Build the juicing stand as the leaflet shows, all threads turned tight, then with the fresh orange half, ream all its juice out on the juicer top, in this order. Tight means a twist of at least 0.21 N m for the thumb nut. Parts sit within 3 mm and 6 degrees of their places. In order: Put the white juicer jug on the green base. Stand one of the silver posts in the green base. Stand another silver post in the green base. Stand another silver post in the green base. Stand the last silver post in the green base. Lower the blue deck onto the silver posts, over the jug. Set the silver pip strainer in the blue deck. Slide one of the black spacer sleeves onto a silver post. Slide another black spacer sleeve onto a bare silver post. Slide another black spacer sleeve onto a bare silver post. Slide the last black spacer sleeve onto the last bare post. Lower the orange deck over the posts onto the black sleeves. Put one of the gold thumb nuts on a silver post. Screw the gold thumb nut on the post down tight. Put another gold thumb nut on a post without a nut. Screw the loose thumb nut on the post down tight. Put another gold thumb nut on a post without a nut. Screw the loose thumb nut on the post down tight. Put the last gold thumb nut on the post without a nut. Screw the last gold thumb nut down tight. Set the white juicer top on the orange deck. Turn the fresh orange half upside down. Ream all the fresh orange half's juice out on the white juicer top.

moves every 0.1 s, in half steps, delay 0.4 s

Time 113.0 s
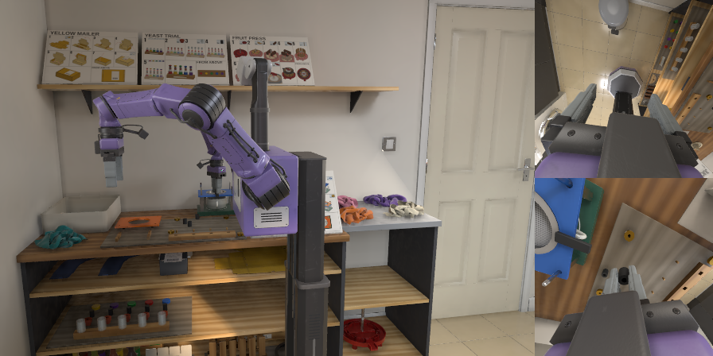C510 R436606742499600499570500429019e432506670 L386558541500600500482500598094e458503498

R547462600
R535488573
R522514542
R508522516
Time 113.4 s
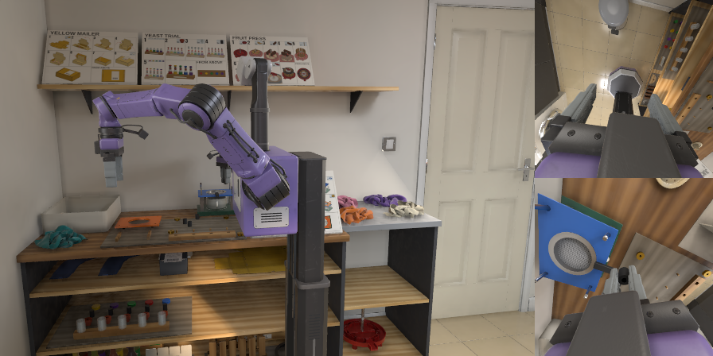C510 R445597761499600499570500429019e437509683 L386558541500600500482500598094e458503498

hold
hold
hold
hold
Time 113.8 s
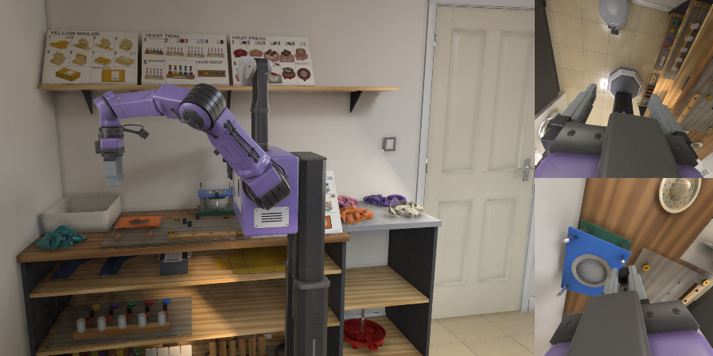C510 R452596773499600499570500429019e444514694 L386558541500600500482500598094e458503498

hold
hold
hold
hold
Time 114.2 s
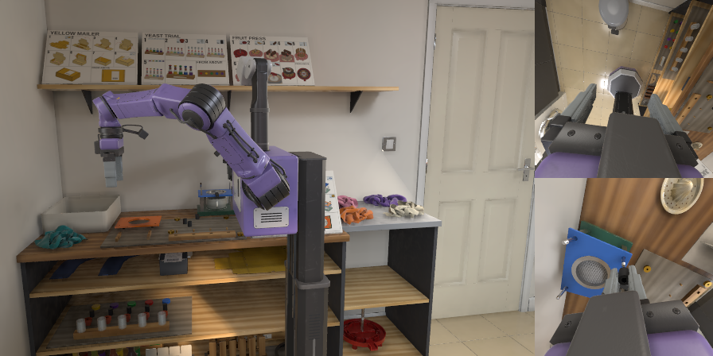C510 R451597774500600500570500429019e444515695 L386558541500600500482500598094e458503498

hold
R498514499
R496528498
R494536498
R496532498
R498528499
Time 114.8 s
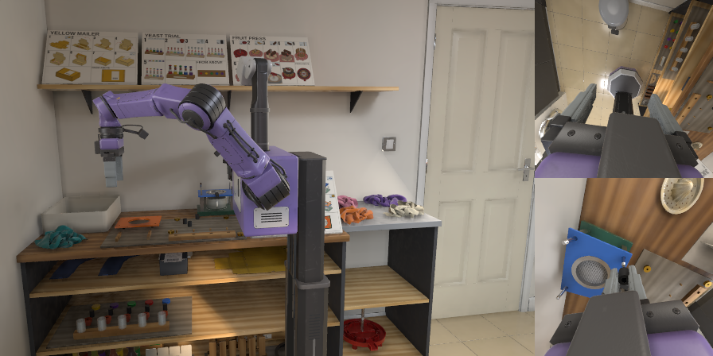C510 R451597774499600500570500429019e444515695 L386558541500600500482500598094e458503498

R501524498
R501516498
hold
R500502500
